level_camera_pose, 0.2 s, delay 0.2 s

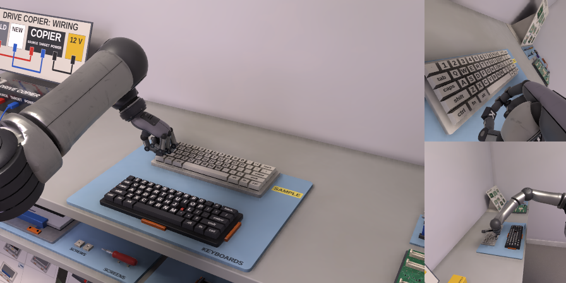R -137 616 1057, 0 100 0, 95 0 -30, 6, tips 15 25 91, 16 49 92, 5 37 53, -9 35 48. Base. Camera 671, -1 48 88, 100 2 0
R466654514500600500595500470006t500500500i500500500m500500500r500500500 B500500500

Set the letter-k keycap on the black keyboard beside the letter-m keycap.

R470654503500600500556500417000t500506498i501493497r500501499
